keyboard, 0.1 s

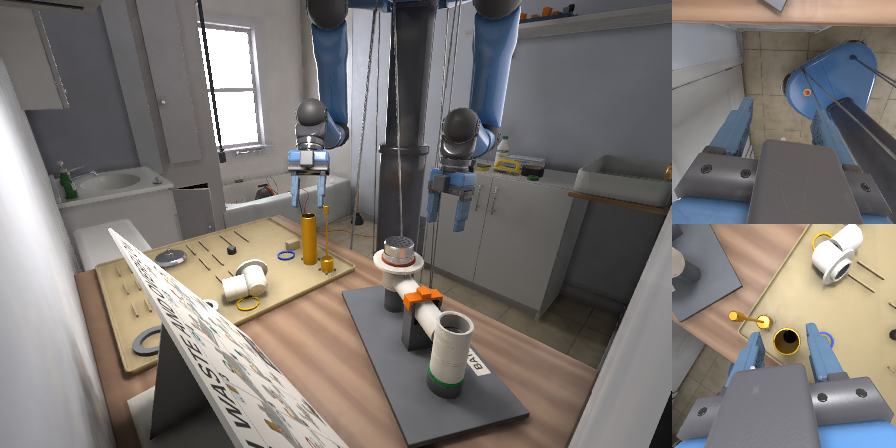R -70 250 720, -4 87 -50, -100 0 8, 51. L 262 298 710, -6 99 -10, -54 5 84, 70. Base. Camera 1268, 0 39 92, 100 1 0

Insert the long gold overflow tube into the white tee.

R> f7
